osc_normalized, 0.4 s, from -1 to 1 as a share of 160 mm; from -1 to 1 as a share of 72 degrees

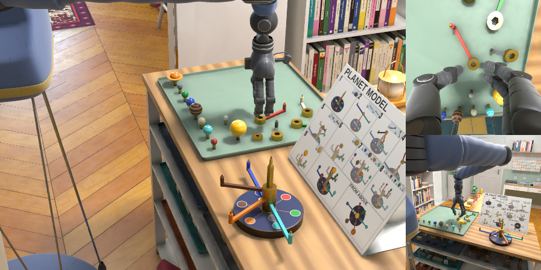R 747 1 63, 0 -1 -100, -5 -100 1, 43, tips 0 -33 177, 15 32 178, -15 32 178. Base. Camera 273 -1669 1047, 15 83 -53, 98 -18 -1

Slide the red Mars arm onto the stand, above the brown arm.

[0.007, -0.005, -0.211, 0.000, 0.000, 0.000, 0.44, 0.000, 0.000, 0.000, 0.000, 0.000, 0.000, 0.000, 0.000, 0.000, 0.000, 0.000, 0.000]
